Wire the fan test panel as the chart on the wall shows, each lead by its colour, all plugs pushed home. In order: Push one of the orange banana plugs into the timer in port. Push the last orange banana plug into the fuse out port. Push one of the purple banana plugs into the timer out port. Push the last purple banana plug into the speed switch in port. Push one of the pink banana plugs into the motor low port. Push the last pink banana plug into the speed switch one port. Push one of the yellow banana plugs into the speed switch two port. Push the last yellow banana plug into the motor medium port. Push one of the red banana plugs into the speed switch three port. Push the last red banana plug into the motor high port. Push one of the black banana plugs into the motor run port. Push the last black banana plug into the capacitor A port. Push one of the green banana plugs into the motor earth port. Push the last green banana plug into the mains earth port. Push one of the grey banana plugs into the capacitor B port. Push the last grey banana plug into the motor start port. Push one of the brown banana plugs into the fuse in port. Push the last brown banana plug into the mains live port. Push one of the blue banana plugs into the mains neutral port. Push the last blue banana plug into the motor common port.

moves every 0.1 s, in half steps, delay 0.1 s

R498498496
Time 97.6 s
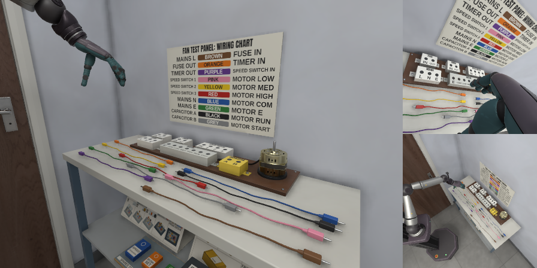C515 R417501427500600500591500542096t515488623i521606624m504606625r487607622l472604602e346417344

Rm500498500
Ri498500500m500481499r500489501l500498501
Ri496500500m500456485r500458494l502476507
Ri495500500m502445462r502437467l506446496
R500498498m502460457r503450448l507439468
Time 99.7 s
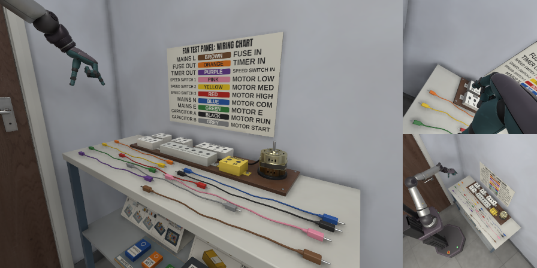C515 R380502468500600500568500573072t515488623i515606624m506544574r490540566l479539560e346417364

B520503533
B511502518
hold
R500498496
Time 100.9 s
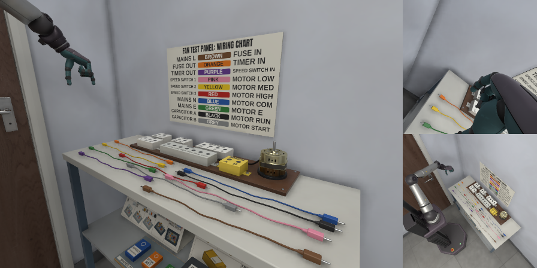C515 R371501473504600496560500580056t515498624i515595625m506544574r490540566l479539560e345416369

R611484443484502481500t500512500i500488500
R611484441484502481500t500511500i500488500
R613484441484502479500t500510500i500488500
R613484441484502479500t500509500i500489500
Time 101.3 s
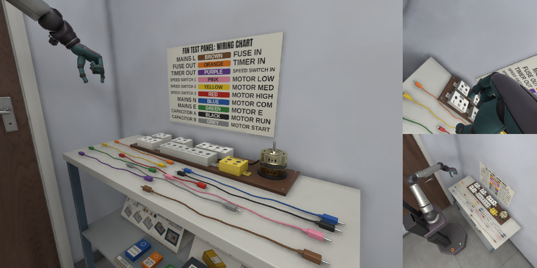C515 R392498463517598486561501579031t515515625i515576625m506544574r490540566l479539560e349413367

R611484441484502479500t500509500i500495500
R611484441484502481500t500499500i500499500
R613484441484502481500t501511498i501487497m500500499r500500498l500500498
R613486441484502481500t500504500i499498500m501500500r500500499l500500499
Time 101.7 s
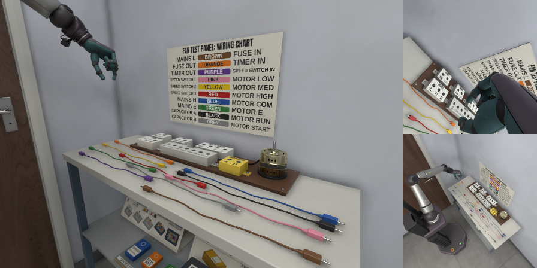C515 R412495454528593477562501578017t515524625i516568625m506544574r490540566l479539560e352410367

R613486441484502481500t501515496i501487496m500500499r500500499
R611486441484502481500t499499500i499505501m500500501r500500501l500500501
R611484443484502479500t499497501
R611484441484502479500i499508502
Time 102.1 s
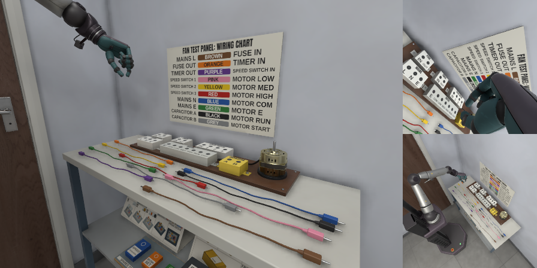C515 R429493445537588469563501577002t516534623i516558623m506543574r490540565l479539559e356410368

R613486441484502479500e512514525
R613486441484502481500e514516527
R609488443484502481500e515518531
R595488450484502481500
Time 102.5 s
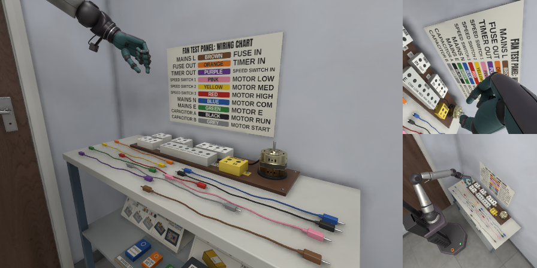C515 R451490435548578459564501576012t515528624i515565625m506544575r490540566l479539560e358411372

R578490458484502479500
R557494469484502479500
R540496479486502481500
R523498486489500487500
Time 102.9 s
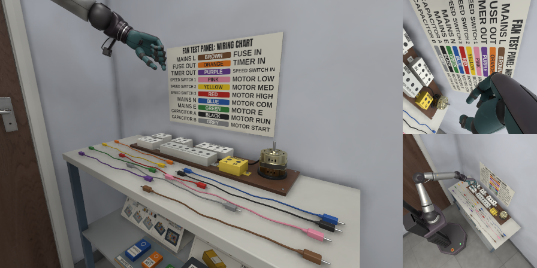C515 R466489427555567451566501576012t515528624i515565625m506544575r490540566l479539560e360415377

hold
hold
R500498496
hold
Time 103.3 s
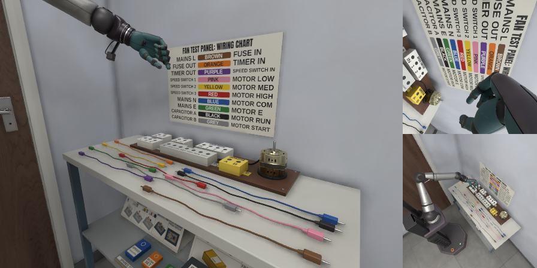C515 R469488426559562448566501575012t515528624i515565625m506544575r490540566l479539560e358418380

hold
hold
hold
R501498494
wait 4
R500504496
R500512496e498514502
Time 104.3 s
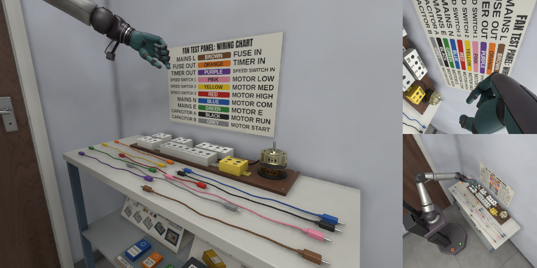C515 R469488426559562448566501575012t515528624i515565625m506544575r490540566l479539560e358418379

R500522496e498526502
R500532496e498538500
R500540496e500546500
R500550496e500552502
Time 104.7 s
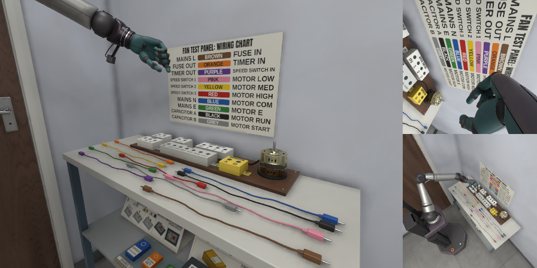C515 R469491426559562448566501575012t515528624i515565625m506544575r490540566l479539560e358421380

R500560496e499558506
R500560498e499558506
R500558498e500558504
R500554498e500556502
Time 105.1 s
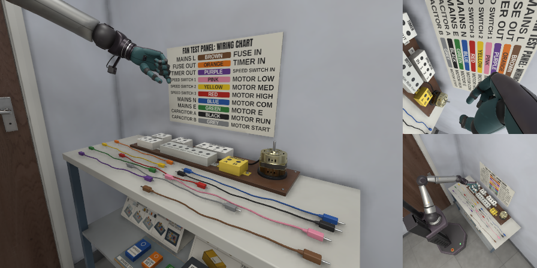C515 R469501426559562448566501575012t515528624i515565625m506544575r490540566l479539560e358431380

R500552496e500554500
R500552496e500554500
R500554496e500554500
R500552496e500554500
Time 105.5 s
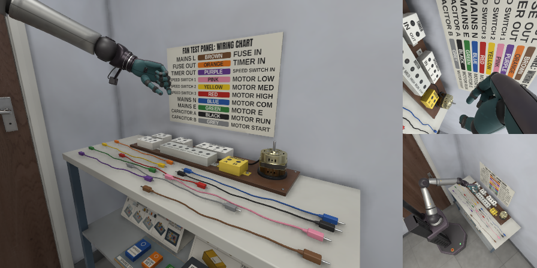C515 R469510426559562448566501575012t515528624i515565625m506544575r490540566l479539560e358440380

R500552496e500554500
R500550498e500554500
R500552498e500554500
R500552498e500554500
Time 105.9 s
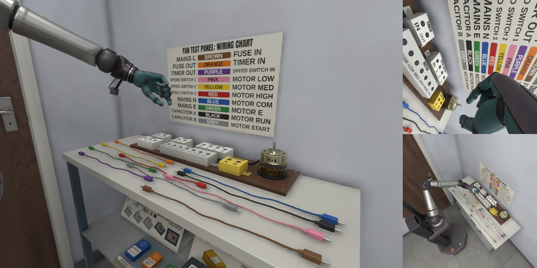C515 R469520426559562448566501575012t515528624i515565625m506544575r490540566l479539560e358449380

R500554496e500554502
R500552496e500552502
R500550496e500552502
R500546498e500550500
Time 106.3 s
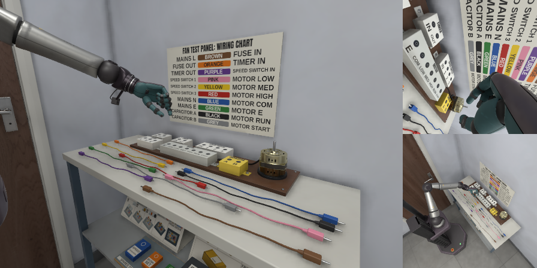C515 R469529426559562448566501575012t515528624i515565625m506544575r490540566l479539560e358458381

R500548498e500552500
R500550498e500552500
R500548496e500552500
R500548496e500550500
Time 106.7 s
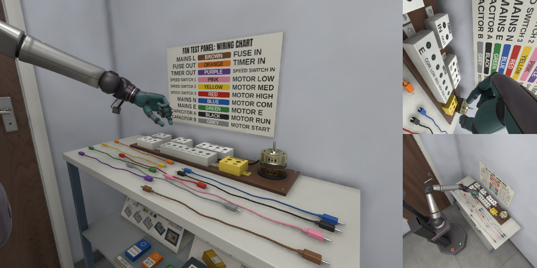C515 R469537426559562448566501575012t515528624i515565625m506544575r490540566l479539560e358467381

R500546496e500550500
R500548498e500550500
R500548498e500552500
R500552498e500554500
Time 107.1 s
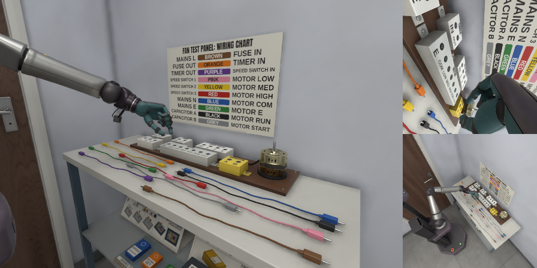C515 R469546426559562448566501575012t515528624i515565625m506544575r490540566l479539560e358475380

R500552498e500554500
R500550498e502552500
R500542498e502548496
R500534496e502540494
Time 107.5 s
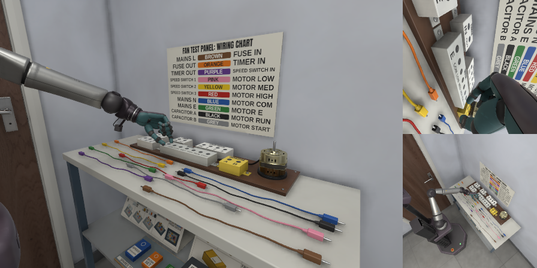C515 R469555426559562448566501575012t515528624i515565625m506544575r490540566l479539560e358484380

R500522496e500528496
Re500516500
hold
hold
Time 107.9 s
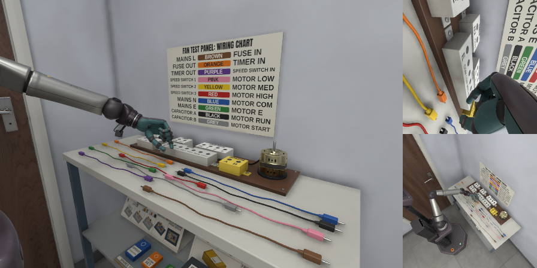C515 R469559426559562448566501575012t515528624i515565625m506544575r490540566l479539560e358489379

hold
R500498498507500507500t501496500i500505500
R500498500515500515500
R500496500520500520500t500496500
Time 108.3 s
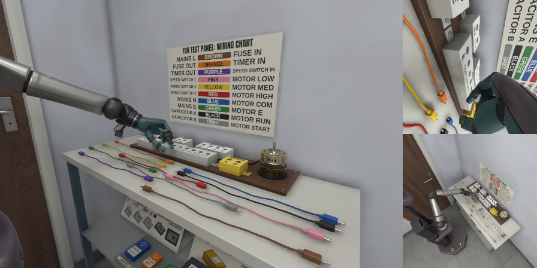C515 R468559426558564449566500575015t515526624i515568625m506544575r490540566l479539560e358489379

R500500500522500522500
R500508500522500522500
R500522498520500522500
R500534498515500515500
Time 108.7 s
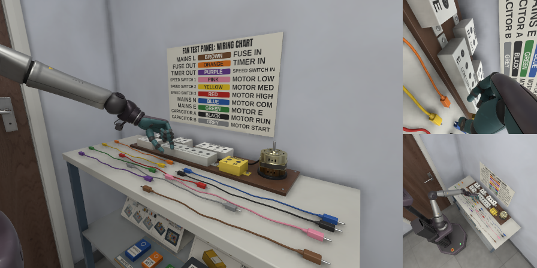C515 R468560426549576458566500575019t515523624i515570625m506544575r490540566l479539560e364482374

R500540498
R500536498504500504500
R500530496
hold
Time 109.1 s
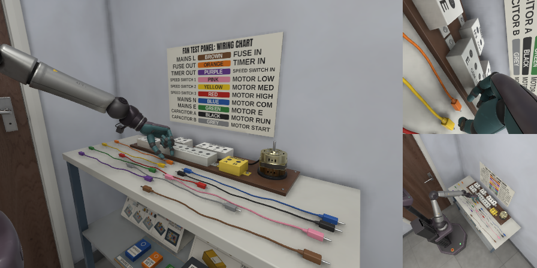C515 R468567427545581461566500575019t515523624i515570625m506544575r490540566l479539560e368482375

R500508498
hold
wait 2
R500500498
R502504498
